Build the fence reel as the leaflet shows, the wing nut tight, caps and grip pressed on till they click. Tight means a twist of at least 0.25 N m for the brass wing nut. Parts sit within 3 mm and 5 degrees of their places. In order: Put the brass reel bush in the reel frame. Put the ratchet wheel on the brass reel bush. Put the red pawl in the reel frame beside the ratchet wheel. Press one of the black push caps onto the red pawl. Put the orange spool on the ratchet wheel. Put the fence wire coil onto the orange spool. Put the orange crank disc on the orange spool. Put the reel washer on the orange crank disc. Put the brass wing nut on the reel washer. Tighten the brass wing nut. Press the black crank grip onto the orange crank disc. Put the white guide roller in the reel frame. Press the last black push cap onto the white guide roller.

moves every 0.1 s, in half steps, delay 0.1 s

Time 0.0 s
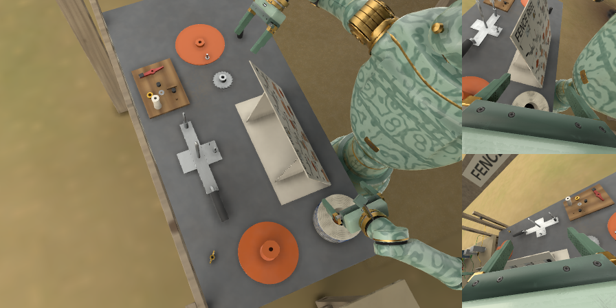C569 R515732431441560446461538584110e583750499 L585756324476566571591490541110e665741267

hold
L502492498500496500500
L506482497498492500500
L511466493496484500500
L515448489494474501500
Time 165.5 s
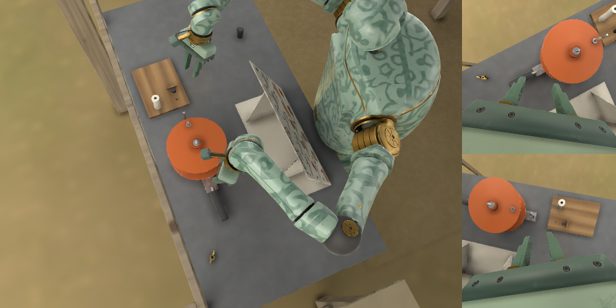C569 R473757424476594476429500570031e529718492 L496765343467594510531501595054e569717288

B498505489
hold
hold
hold
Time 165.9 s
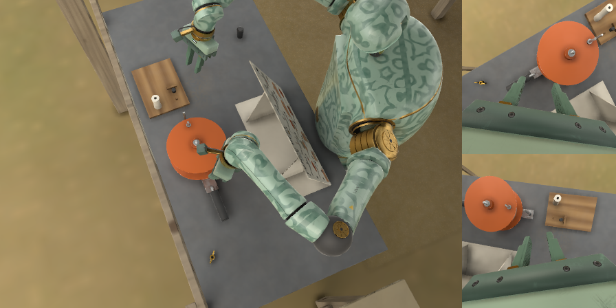C569 R475757427476594476431500573031e534718493 L495765345467594511534501594054e564717287

hold
hold
hold
hold
L501504494500496498500
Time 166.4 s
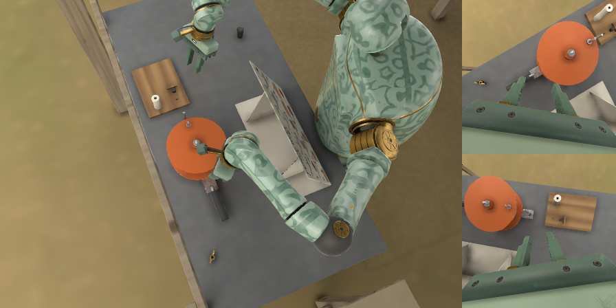C569 R474757427476594476431500573031e534718493 L495765345467594511534501594054e564717287

L503508486500488498500
L502516474500480496500
L503522464497472494500
L502526456497466492500
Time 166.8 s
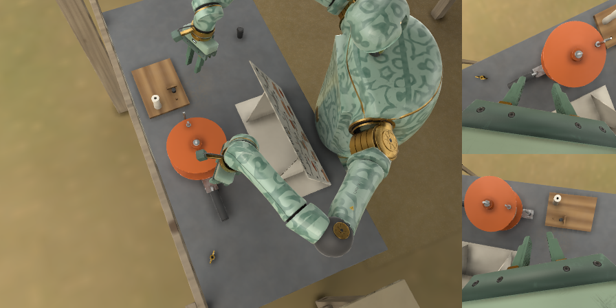C569 R475757427476594476431500573031e534718493 L495767341468595508524500597054e564718287

L502528452499464492481
L502530452499464492500
L502530452499464492485
L502532452499464492500
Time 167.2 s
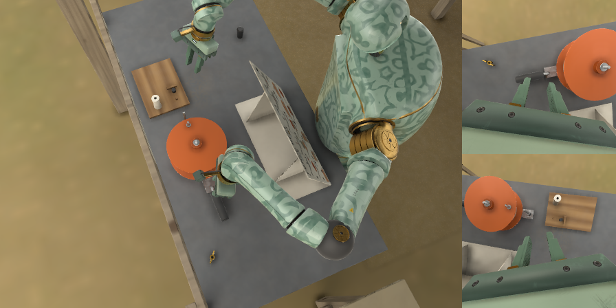C569 R474757427476594476431500573031e534718493 L495774330474597498495500600030e565721285

L502532452501464492500
L501530450501464492500
L501532450501464492500
L500532452503464492500
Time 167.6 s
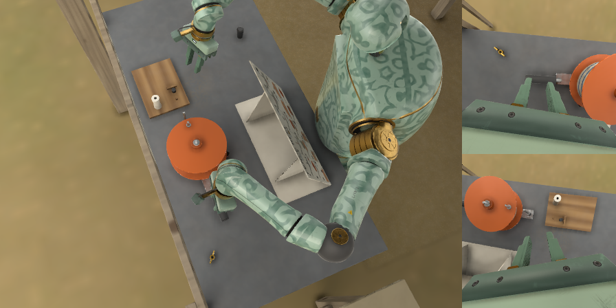C569 R474757427476594476431500573031e534718493 L494781319481598494469500595030e566724284

L500534452503464492500
L500534452503464494500
L501534450503464494500
L499532450503464494500
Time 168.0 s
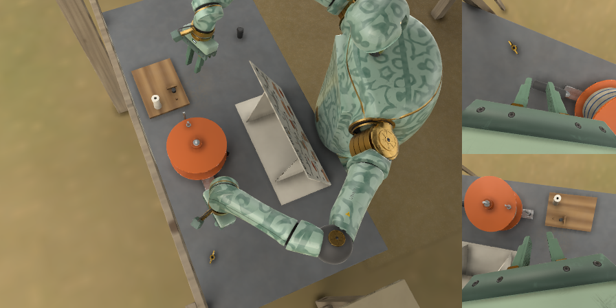C569 R474757427476594476431500573031e534718493 L494788310488599493448500585030e566726283

L499534450503464494500e498504500
L497534450505464493500e494508503
L497534450506464495500
L497538448506464495500
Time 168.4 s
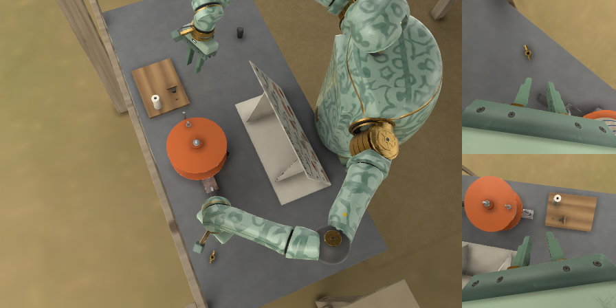C569 R474757427476594476431500573031e534718493 L493795300495600494427500569030e566728283

L497536446506464495500
L497534450506466495500
L498532456506470497500
L499524466504476500500
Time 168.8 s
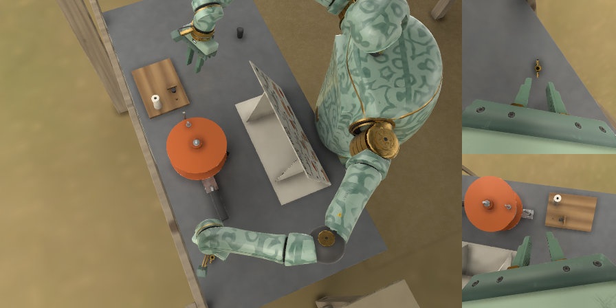C569 R474757427476594476431500573031e534718493 L492804288500600499411500546030e563733284

L500516476502484500500
hold
hold
L500498500
